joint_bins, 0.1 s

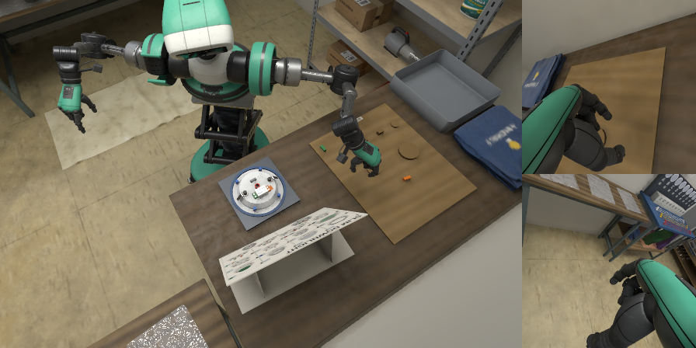R joints 122 105 -69 129 -85 87 -155, 398 -382 1013, 0 0 -100, 100 1 0, 55, tips 15 -1 125, 15 94 125, 6 43 74, -10 40 66, -22 39 60. L joints -33 77 68 108 50 -103 76, 414 603 915, 1 0 -100, -19 -98 0, 25, tips 15 -19 124, 15 -75 126, 6 -43 74, -10 -40 66, -22 -39 60. Torso joints 133. Base. Camera 1011 372 1870, -49 -11 -87, -16 99 -3

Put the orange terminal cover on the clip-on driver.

128 128 128 128 128 128 128 145 128 128 128 128 128 128 128 128 128 128 128 128 128 128 128 130 129 127 115 124 129 128 66 128 128 128 128 128 128 128 128 128 128 128 128 128 128 128 128 128 128 128
